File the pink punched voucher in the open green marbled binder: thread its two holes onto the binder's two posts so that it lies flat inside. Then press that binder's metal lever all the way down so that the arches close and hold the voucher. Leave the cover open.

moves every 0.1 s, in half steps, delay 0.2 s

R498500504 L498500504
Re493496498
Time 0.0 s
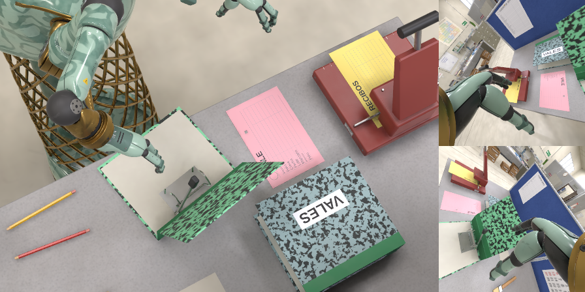C568 R474805367500600500596500473081t513490603i518589604m503590605e459771422 L524805440500600500404500527081t513510603i518411604m503411605e490777500

Re477490501
Re467486502
R497500503e464486502
R501516507502494493500e465488496
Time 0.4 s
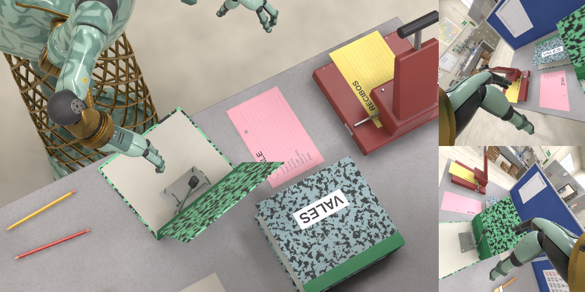C568 R474805367500600500596500474081t513490603i518589604m503590605e454769423 L524805440500600500404500527081t513510603i518411604m503411605e490777500

R508538512505484485500e472492487
R515562516507476478500e477496475
R521582521510470472500e476498460
R527588527509468471500
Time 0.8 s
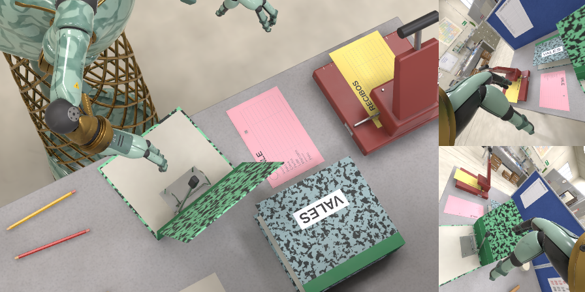C568 R476813369510599504598491484081t513490603i518589604m503590605e447767421 L524805440500600500404500527081t513510603i518411604m503411605e490777500

R531588532508470469500
R539584538506474471500
R544580541504478475500
R550574544500484479500
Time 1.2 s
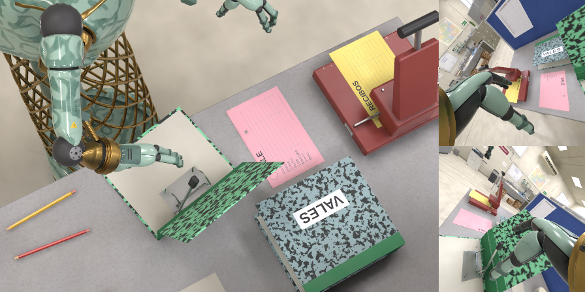C568 R485833376530594515595469505081t513490603i518589604m503590605e443768409 L524805440500600500404500527081t513510603i518411604m503411605e490777500

R555570547498490483500
R559564549498494489500
R565556549495498494500
R572550548493502501500
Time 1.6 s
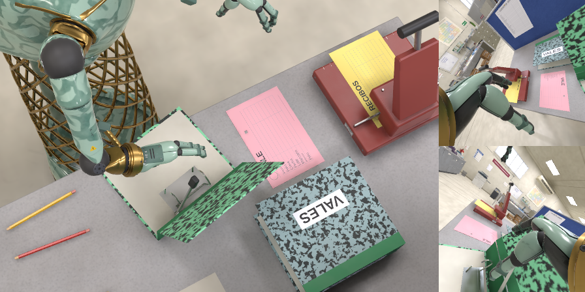C568 R498849385540590519589457513081t513490603i518589604m503590605e446774397 L524805440500600500404500527081t513510603i518411604m503411605e490777500

R576546547493506507500
R582540545492510515500
R588536539489512523500
R594534534484514533500
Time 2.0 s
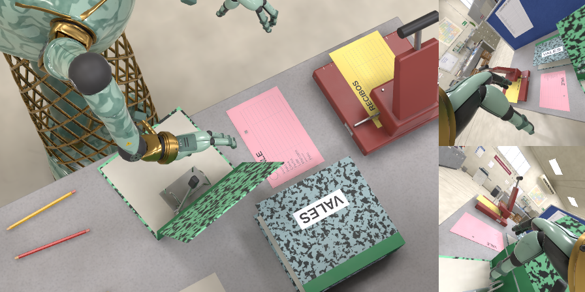C568 R512858394537592514591461512081t513490603i518589604m503590605e455778396 L524805440500600500404500527081t513510603i518411604m503411605e490777500

R597532531478516538500
R595530520465518536500
R590528508453516534500
R578524498446514526500
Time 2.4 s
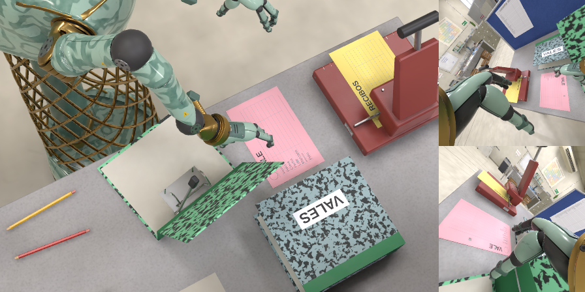C568 R532867400512599497599488506081t513490603i518589604m503590605e471782409 L524805440500600500404500527081t513510603i518411604m503411605e490777500

R565520486441510518500
R549518483437506513500e552576556
R539516481436504509500
R532524479439502503500
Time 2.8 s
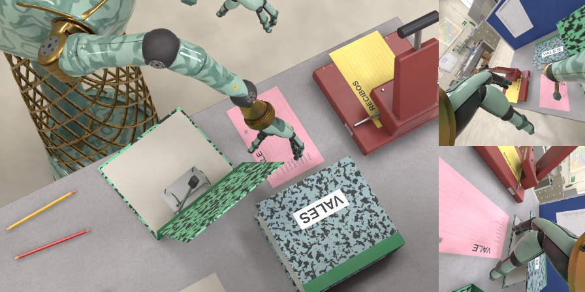C568 R547872397490590458599510497081t513490603i518589604m503590605e483794417 L524805440500600500404500527081t513510603i518411604m503411605e490777500

R528534480449500500500e525600528
R519536486467500499500e515590502
R509536489
R503524495
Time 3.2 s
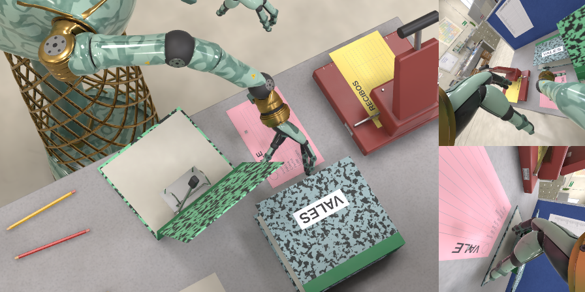C568 R554879390484565425599512490081t513490603i518589604m503590605e491816426 L524805440500600500404500527081t513510603i518411604m503411605e490777500

R499508499497498497500
hold
hold
hold
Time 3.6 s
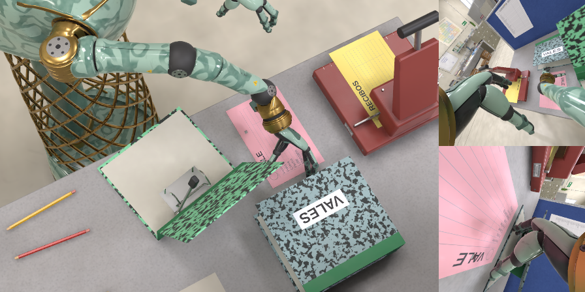C568 R555883389485563424599511490081t513490603i518589604m503590605e492820426 L524805440500600500404500527081t513510603i518411604m503411605e490777500

hold
R493498504
R491496505
hold
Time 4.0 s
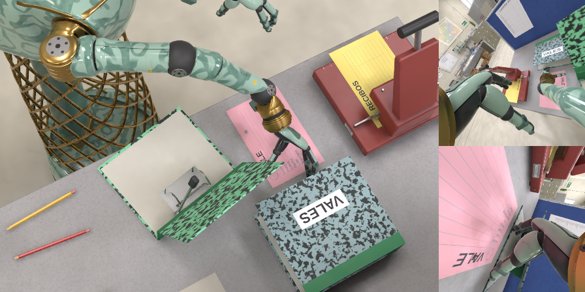C568 R555883389486563424599511490081t513490603i518589604m503590605e492820426 L524805440500600500404500527081t513510603i518411604m503411605e490777500

hold
hold
R493502501
R493506501
R494510502
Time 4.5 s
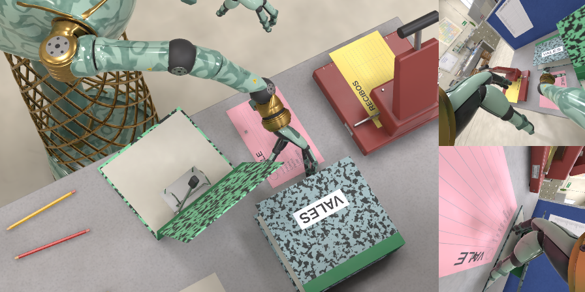C568 R555882390486564424599511490081t513490603i518589604m503590605e492819426 L524805440500600500404500527081t513510603i518411604m503411605e490777500

R494510502
R494508502
R494510502
R493512501
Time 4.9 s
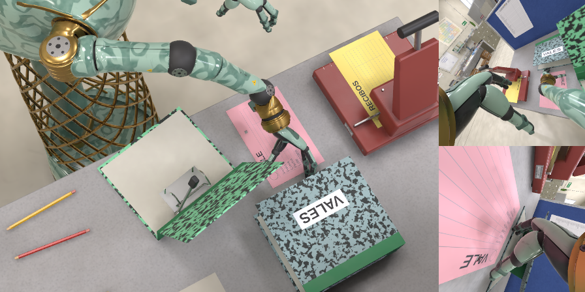C568 R555884390486563424599511490081t513490603i518589604m503590605e492821426 L524805440500600500404500527081t513510603i518411604m503411605e490777500

R494498500
hold
Ri503499500
hold
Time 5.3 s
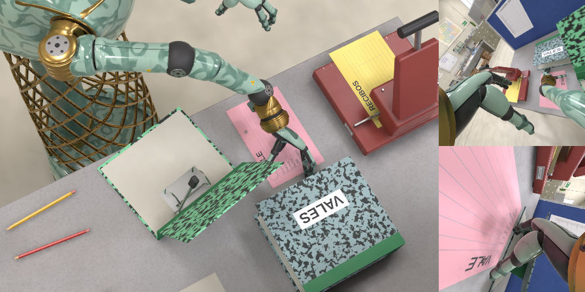C568 R554885390486563424599510490081t513490603i516590604m503590605e492822426 L524805440500600500404500527081t513510603i518411604m503411605e490777500

Ri503500500
hold
Ri503499501
Ri503499501
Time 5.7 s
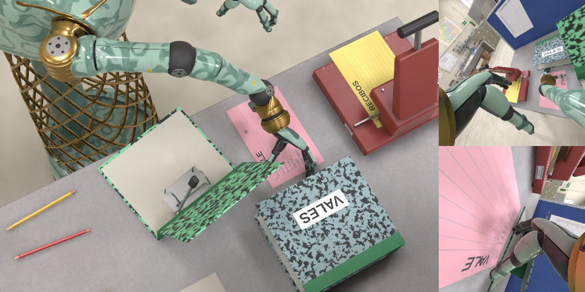C568 R555885390486563424599510490081t513490603i517590604m503590605e492822426 L524805440500600500404500527081t513510603i518411604m503411605e490777500

R493500504
R485502513i503499500
R476502527e501486507
R468502536501500501500e501480507
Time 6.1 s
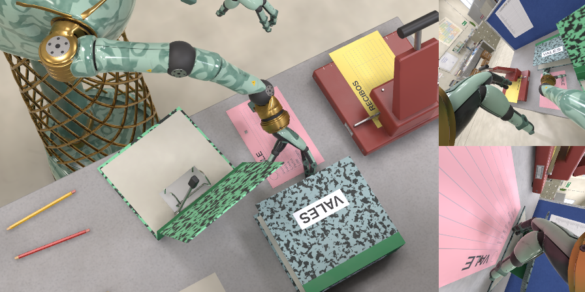C568 R554885390486564424599510490081t513490603i517590604m503590605e492821427 L524805440500600500404500527081t513510603i518411604m503411605e490777500

R465502539e498478513
R465502539i504501500e498482513
R465502539e497484508
R465502539i504502499e497486505
